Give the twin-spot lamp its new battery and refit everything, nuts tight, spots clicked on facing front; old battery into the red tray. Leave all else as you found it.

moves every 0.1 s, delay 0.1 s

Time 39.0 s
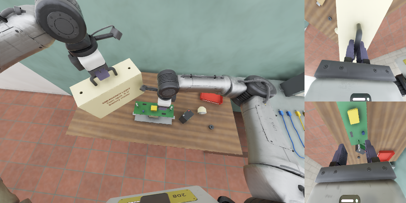C566 R512623301501600500512500599050e596587297 L454578309500600501561500421011e388547268 E493566

R479511505501499500500 L468548503499471500500
R493510502 L477553503499471500500e483522487
R498504501 L483555502500471500500e487524490
L487556502500473500500e491531494
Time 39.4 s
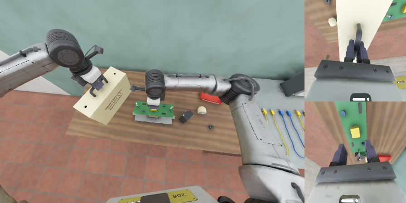C566 R503626303501600500511500599050e584589301 L441600311500600500590500456011e377557261 E493566

L490557501499476500500e495532497
L494556500499482500500e499526499
L497553500499488500500e501525500
L499541500500494500500e502519501
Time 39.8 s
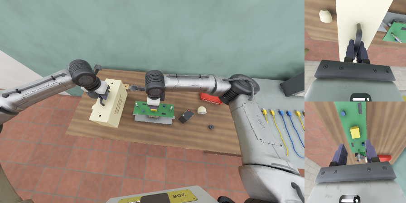C566 R503626303500600500511500599050e584589300 L438625311500600500599500486011e375570259 E493566

L500530501e502514501
L499520501e503510502
R500499500 L499514500499500500521e501504501
L500508500e501502501
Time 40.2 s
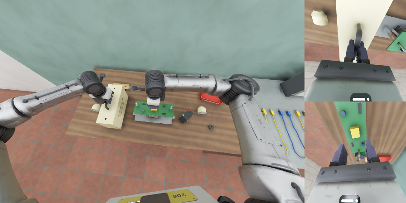C566 R503627303500600500511500599050e584589300 L437638311500600500599500490011e375577259 E493566

hold
hold
hold
hold
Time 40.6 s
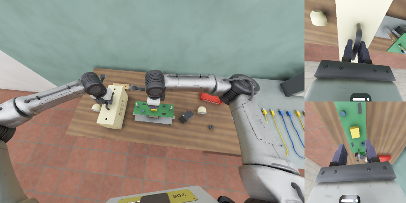C566 R504626303500600500511500599050e585589300 L438639311500600500599500490023e376577260 E493566

hold
hold
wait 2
R500511500
R501524500
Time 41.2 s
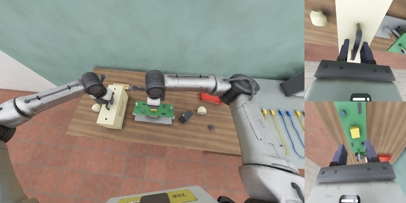C566 R504627303500600500511500599050e585589300 L438639311500600500599500490032e376577260 E493566

R501535500
R500539500
R500535500
R500527500
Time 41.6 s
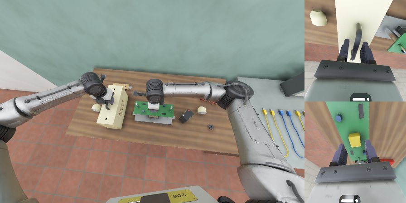C566 R504642303500600500511500599050e585596298 L438639311500600500599500490032e376577260 E493566

R500519500
R500514500
R500508500
hold
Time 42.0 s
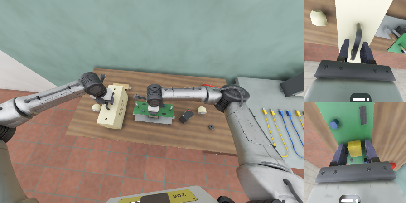C566 R504650303500600500511500599050e585601297 L438639311500600500599500490032e376577260 E493566

hold
R500499500500500500460
R500499500500500500460
R500500500500500500460
hold
R500500500500500500460
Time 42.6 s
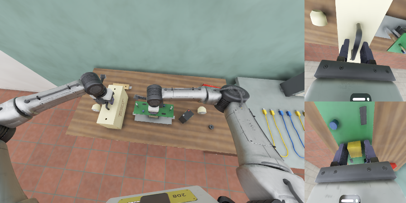C566 R504650303500600500511500599042e585601297 L438639311500600500599500490032e376577260 E493566

R500500500500500500467
hold
hold
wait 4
R500487500 L500486500
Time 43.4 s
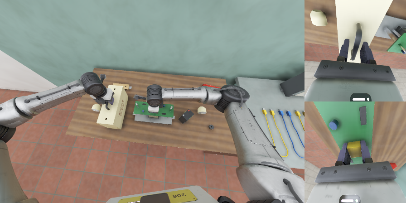C566 R504650303500600500511500599030e585601296 L438639311500600500599500490032e376577260 E493566

R500474500 L501470500500502500500
R500465501e500480507 L506456501501508500500
R500462501e500478507 L513451500500517500500
R500459501e499477507 L525460497500527500500
